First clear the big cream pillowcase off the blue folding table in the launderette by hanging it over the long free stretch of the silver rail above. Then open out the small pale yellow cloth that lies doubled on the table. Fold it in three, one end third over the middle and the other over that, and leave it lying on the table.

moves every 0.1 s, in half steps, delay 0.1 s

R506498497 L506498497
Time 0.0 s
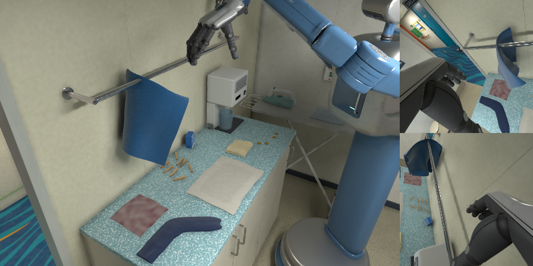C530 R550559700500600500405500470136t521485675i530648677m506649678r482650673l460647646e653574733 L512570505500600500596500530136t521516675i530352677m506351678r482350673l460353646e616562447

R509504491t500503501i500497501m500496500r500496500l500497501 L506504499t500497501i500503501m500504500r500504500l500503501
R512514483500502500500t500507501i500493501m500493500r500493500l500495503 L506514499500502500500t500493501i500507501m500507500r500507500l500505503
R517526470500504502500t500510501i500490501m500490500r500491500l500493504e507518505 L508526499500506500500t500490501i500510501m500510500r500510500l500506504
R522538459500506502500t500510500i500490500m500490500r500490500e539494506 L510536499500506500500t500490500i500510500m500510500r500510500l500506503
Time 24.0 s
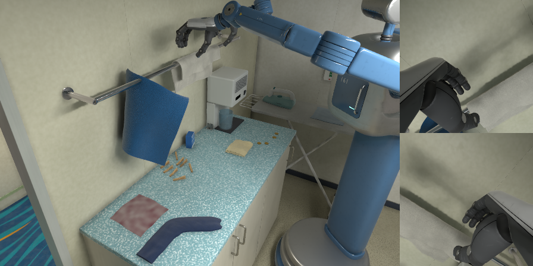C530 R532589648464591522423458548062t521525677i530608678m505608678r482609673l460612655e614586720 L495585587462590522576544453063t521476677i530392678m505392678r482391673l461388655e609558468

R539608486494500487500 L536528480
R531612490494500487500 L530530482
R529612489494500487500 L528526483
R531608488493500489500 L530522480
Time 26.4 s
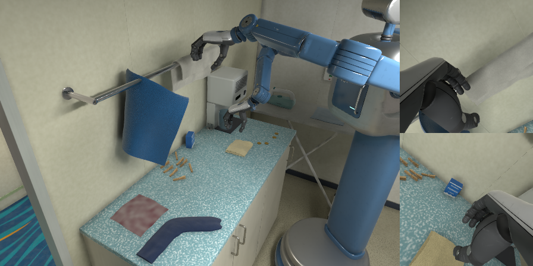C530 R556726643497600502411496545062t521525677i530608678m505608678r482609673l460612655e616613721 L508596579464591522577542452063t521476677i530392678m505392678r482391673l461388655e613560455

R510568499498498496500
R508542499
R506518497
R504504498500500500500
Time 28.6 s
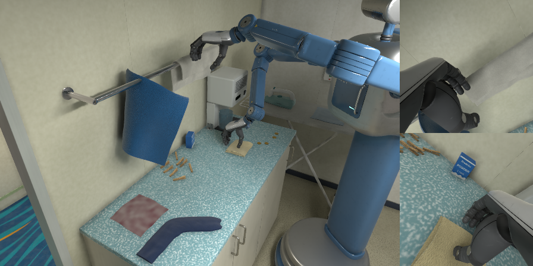C530 R554751646500600500413500549062t520524677i530608678m505608678r482609673l460612655e608621715 L507596580464591522577542452063t521476677i530392678m505392678r482391673l461388655e612561456

hold
Rt501500500
hold
R502502500t501505500i500496500m500496500r500496500l501497500
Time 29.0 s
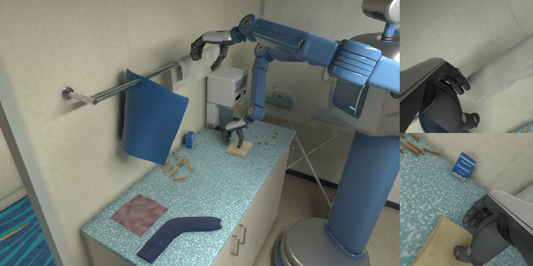C530 R554751646500600500413500549062t521525677i530608678m505608678r482609673l460612655e608621715 L508596580464591522577542452063t521476677i530392678m505392678r482391673l461388655e612561456

R502498500i500495500m500495500r500495500l501495500
R502496502i500495500m500495500r500495500
R502498502t501505500i500495500m500495500r500495500l500496500
Rt500505500i500495500m500495500r500495500l500496500
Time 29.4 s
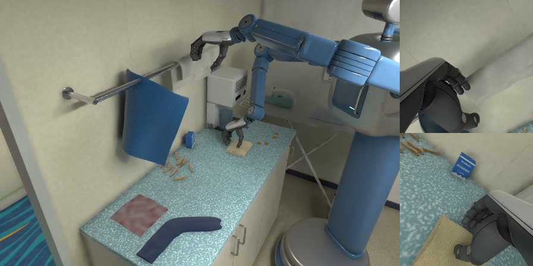C530 R554751646500600500413500549052t521528677i530602678m505602678r482603673l461607655e608621715 L508596580464591522577542452063t521476677i530392678m505392678r482391673l461388655e612561456

Rt500505500i500495500m500495500r500495500l500496500
Rt500506500i500495500m500495500r500495500l500496500
Rt500506500i500495500m500495500r500495500l500495500
Rt500506500i500495500m500495500r500495500l500495500
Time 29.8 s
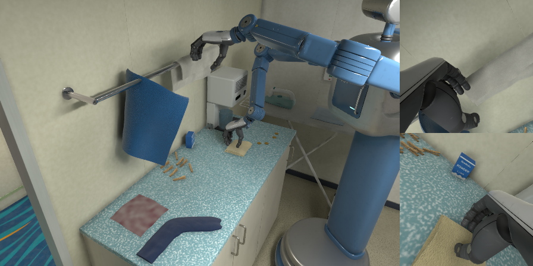C530 R554751646500600500413500549041t521532677i530595678m505595678r482596673l461601655e608621715 L508596580464591522577542452063t521476677i530392678m505392678r482391673l461388655e612561456

Rt500507500i500495500m500495500r500495500l500495500
Rt500507499i500495500m500495500r500495500l500495500
Rt500508499i500494500m500495500r500495500l500495500
Rt500508500i500494500m500494500r500495500l500495500
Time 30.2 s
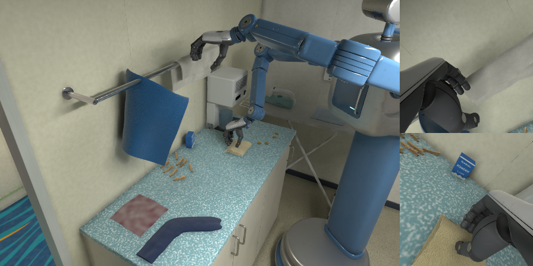C530 R554751646500600500413500549030t521538677i530588678m505590678r482589673l461594655e608621715 L508596580464591522577542452063t521476677i530392678m505392678r482391673l461388655e612561456

Rt500506500i500494500m500494500r500495500l500495500
Rt500501499i500494499m500493499r500495500l500495500
Ri500494500m500492499r500494500l500495500
Ri500495500m500492499r500494500l500495500
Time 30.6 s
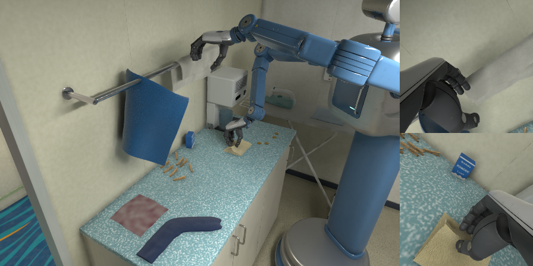C530 R554751646499600500413500549023t521538677i530581678m505585679r482583673l461587655e608621715 L508596580464591522577542452063t521476677i530392678m505392678r482391673l461388655e612561456

Ri500495500m500492499r500494500l500495500
Ri500493499m501491498r500494500l500494500
Ri500493500m501496498r500494500l500494500
Rt501503500i500494500r500494500l500494500
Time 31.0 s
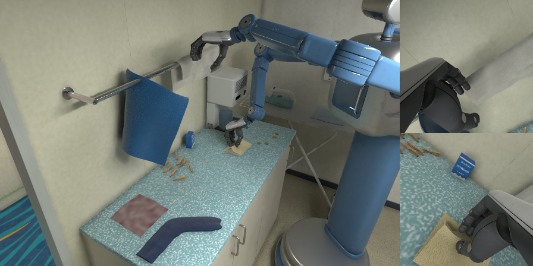C530 R554751646499600500413499549019t520537677i530576679m506580680r482575673l461580655e608621715 L508596580464591522577542452063t521476677i530392678m505392678r482391673l461388655e612561456

Rt501505500i500496499m500496498r500495500l500494500
Rt501512498i499494497m500495498l500495500
Rt502518496i499491496m500494498
Rt502521495i499488495m500494498
